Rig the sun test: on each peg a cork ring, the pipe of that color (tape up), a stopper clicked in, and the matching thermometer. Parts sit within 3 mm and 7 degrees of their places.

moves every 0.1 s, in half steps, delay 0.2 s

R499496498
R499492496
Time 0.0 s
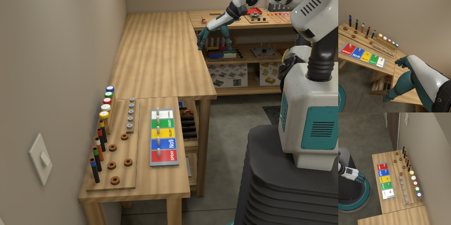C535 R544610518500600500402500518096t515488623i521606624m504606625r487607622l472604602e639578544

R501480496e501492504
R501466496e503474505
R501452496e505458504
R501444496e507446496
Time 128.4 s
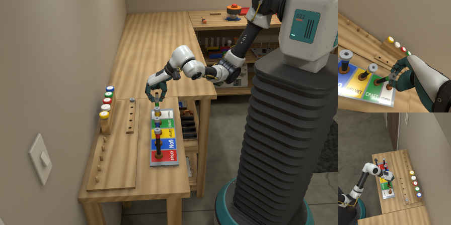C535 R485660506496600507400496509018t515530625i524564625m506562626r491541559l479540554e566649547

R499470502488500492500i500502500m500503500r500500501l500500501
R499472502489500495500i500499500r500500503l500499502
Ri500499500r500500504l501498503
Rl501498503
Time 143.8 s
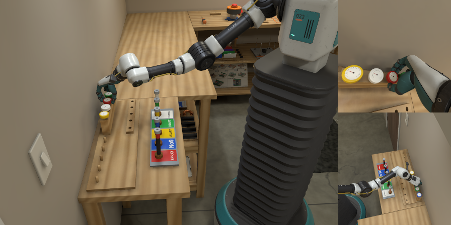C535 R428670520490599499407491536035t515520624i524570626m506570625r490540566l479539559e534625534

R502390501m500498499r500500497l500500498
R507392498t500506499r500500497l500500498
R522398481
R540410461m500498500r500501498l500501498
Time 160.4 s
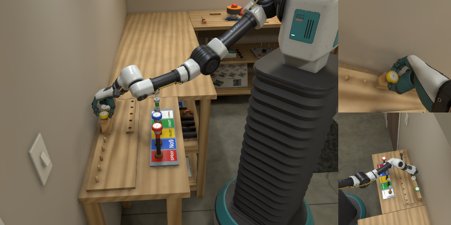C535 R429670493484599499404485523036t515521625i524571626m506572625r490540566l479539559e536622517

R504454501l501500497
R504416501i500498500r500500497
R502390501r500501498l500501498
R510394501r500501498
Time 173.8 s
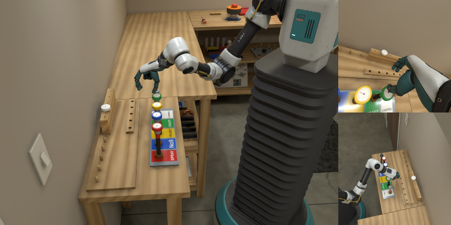C535 R472648506486599499407487534047t515516624i524578626m506578626r490541562l478540557e556645541

R394528500501492502500r500500502l501500501
R398534501501492502500
R407540497501492504500r500500502
R422540497501494504500r500499501l500499501
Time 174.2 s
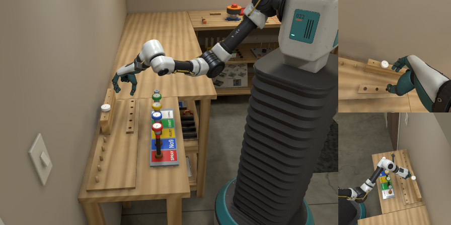C535 R449651507486599499405487529047t515516624i524577626m506578626r490541564l478540558e544636539

R441538496501494502500
R457532496
R480524499
R496516499l501500500
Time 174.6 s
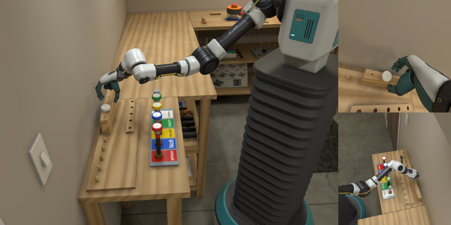C535 R432660507485599499404486524047t515516624i524577626m506578626r490540566l478539559e537628531

R504508499
R504500499499498502500
R504498499
hold
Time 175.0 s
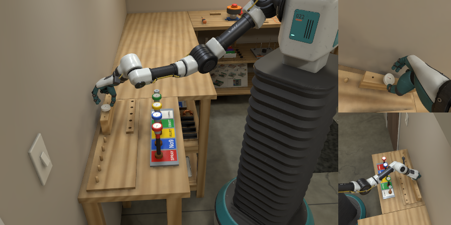C535 R428664506485599499404485523047t515516624i524577626m506578626r490540566l479539559e536626529

hold
hold
R504512501
R504526501t500505500i500493500m500495500
R504526501
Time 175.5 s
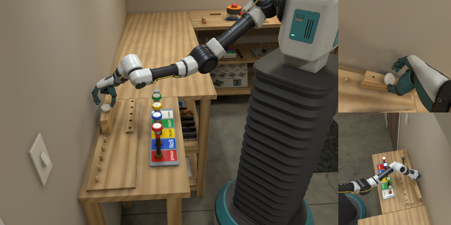C535 R429665506484599499404485523047t515516624i524577626m506578626r490540566l479539559e536626529

R504510499t500505500i500493500m500495500
R504500499t500504500i500493500m500494500
Rt500499500i500498499m500495500
Rm500494500
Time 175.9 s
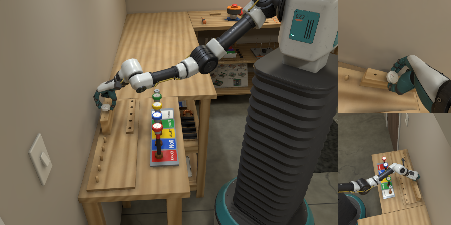C535 R429669506484599499404485522037t515520624i524571626m506573625r490540566l479539559e536627529

Rt501505499i499496499m500499499
Rt501507499i499495499r500500497l500500498
hold
R502474501i500496500r500500497l500500497
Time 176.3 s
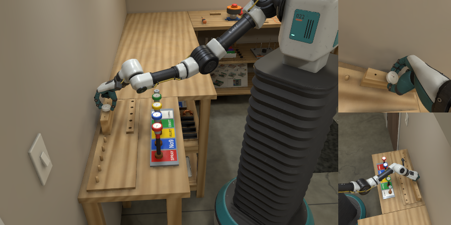C535 R429670506484599499404485523036t515519624i524569625m506569626r490540566l479539559e536627529

R502434501i500497500r500501498
R502400501r500501498l500501498
R504390501
R521398506
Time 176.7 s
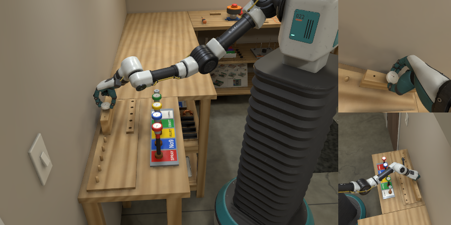C535 R429665506484599499404485523035t515520624i524569626m506570625r490540563l479539557e536626529

R550408516
R580428524500502500500i499496499r500501499
R599444532t500506499m500498500l500500499
R605456533t500507499i499495499r500501498
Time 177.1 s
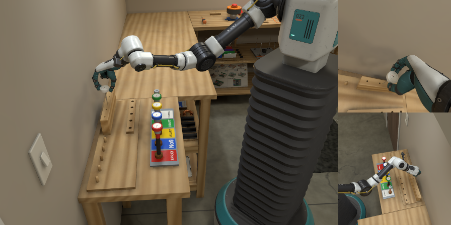C535 R433644507484599499404485523035t515520624i524569626m506570625r490541561l478540555e535626534

R609464534l500500499
R611470533
R611476533
R605480531
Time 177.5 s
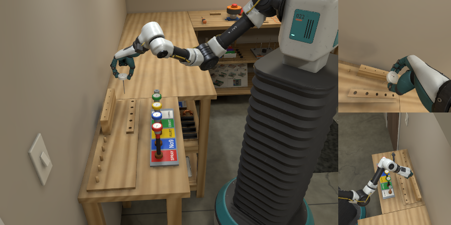C535 R453635514483599499404484524035t515520624i524569626m506570625r490542560l478540554e541633550

R597486531501502498500
R582494525
R566500518
R545506510
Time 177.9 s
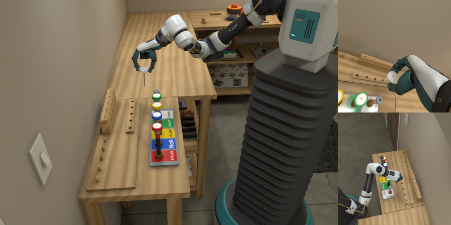C535 R474631521483599499404484524035t514520624i524569626m506570625r490542559l478540554e546631570

R522510502
R507510496
R500506494501500498500
hold
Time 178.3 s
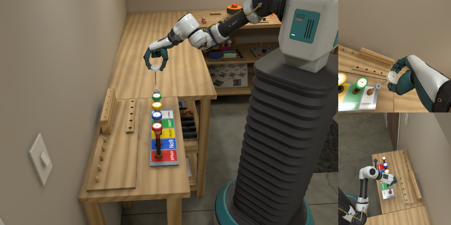C535 R484632524484599499404484524035t514520624i524569626m506570625r490542559l478540554e547625583

hold
hold
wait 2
R502498492
R500498492
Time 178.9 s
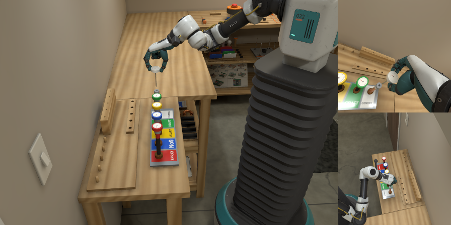C535 R484633524485599499404485524035t514520624i524569626m506570625r490542559l478540554e548626582

hold
hold
hold
R503504497498500501500
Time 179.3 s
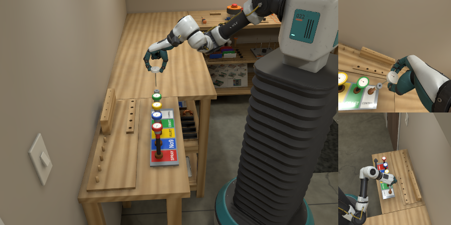C535 R483633524485599500404485524035t514520624i524569626m506570625r490542559l478540554e548628580

R504510495493500502500
R504516495
R503518497
R504522495t502506499l501500499
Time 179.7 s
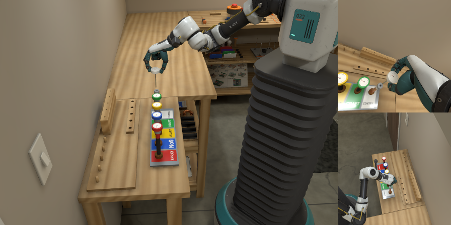C535 R484635523484599497404485525035t514520624i524569626m506570625r490542559l478540554e549626583

R502526494
R501544496
R501560496
R501566496
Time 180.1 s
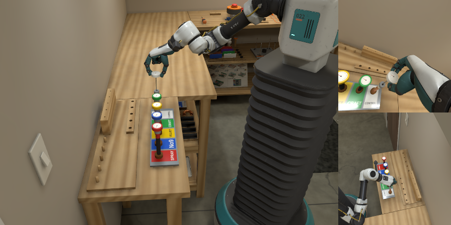C535 R484640523484599496404485525035t515520624i524569626m506570625r490542559l479540554e552630583

R501560496
R502542499
R502524499
R501510498
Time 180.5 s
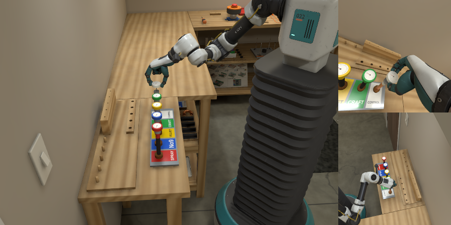C535 R484653523484599497404485525035t516520624i524569626m506570625r490542559l479540553e560638579

hold
Rt500507499
hold
Rt500505499i500497499
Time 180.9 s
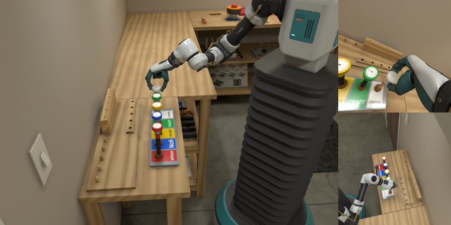C535 R484656523484599496404485525035t516520624i524569626m506570625r490542559l479540553e563639579

R503500497t500502500i500499500m500499500
R503502497t500499500i500501500m500501500
Rt501497500i500503500m500503500
R501496498t501495500i500505500m500506500
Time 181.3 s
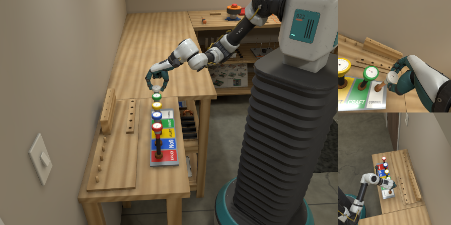C535 R484656523484599496404485525035t515520624i524569626m506570626r490542559l479540553e563639578

R501476498t500494500i499509499m500507500r500499503l500500502
R502450499t500498500i499507500m500505500r500498503
R509428498t499501500i500503500r500498504
R517418498r500499503l500500502
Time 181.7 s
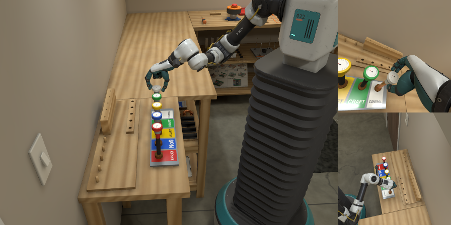C535 R484655523484599497404485525045t516515624i524574626m507575626r490542560l479540554e562639579

R534426499
R546442498r500500502
R544466498r500500502l500500502
R532482496
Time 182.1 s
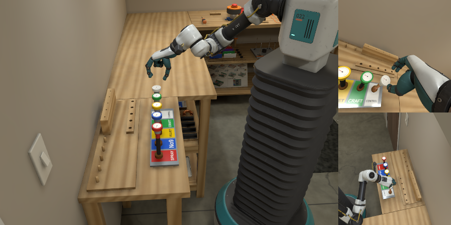C535 R487641524483599496404485525047t515516624i524577626m507578626r490540564l479540556e554630584

R516494496
R505496495l500499501
Rl500499501
hold
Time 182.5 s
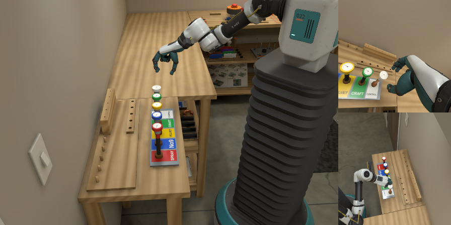C535 R494636524483599496404485525047t515516624i524577626m507578626r490540566l478540558e553628586

hold
hold
R502498492
hold
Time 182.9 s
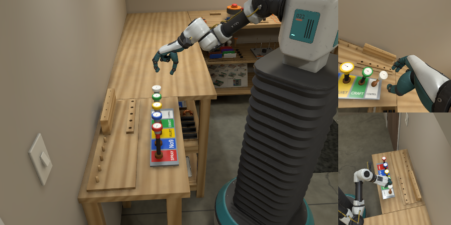C535 R494636524484599496404485525047t515516624i524577626m507578626r490540566l478539559e553627587

hold
hold
hold
hold
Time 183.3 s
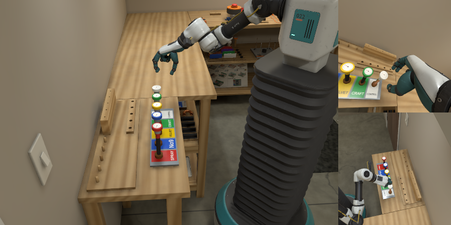C535 R494636524484599496404485525047t515516624i524577626m507578626r490540566l478539559e554629586

hold
hold
hold
hold
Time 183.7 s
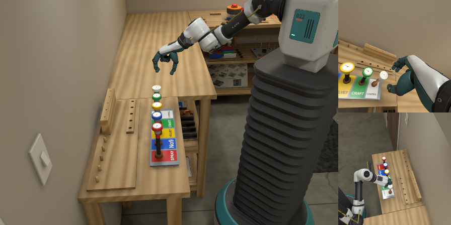C535 R494636524484599496404485525047t515516624i524577626m507578626r490540566l478539559e554629586

hold
hold
hold
hold
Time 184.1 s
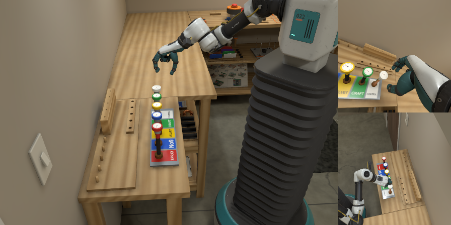C535 R494636524484599496404485525047t515516624i524577626m507578626r490540566l478539559e554629586

done
